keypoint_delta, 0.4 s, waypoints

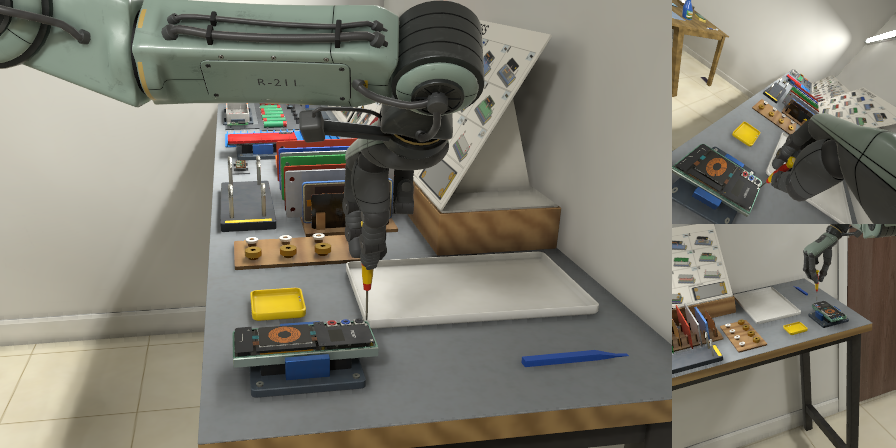R 37 284 688, -3 100 9, -13 -9 99, 1, tips 21 45 149, 31 67 150, 8 63 150, -14 51 69. Base. Camera 425, 0 35 94, 100 0 0

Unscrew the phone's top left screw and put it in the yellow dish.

R494496499501500507515500497t501506498i499495498m500500500r500500500 B500500500
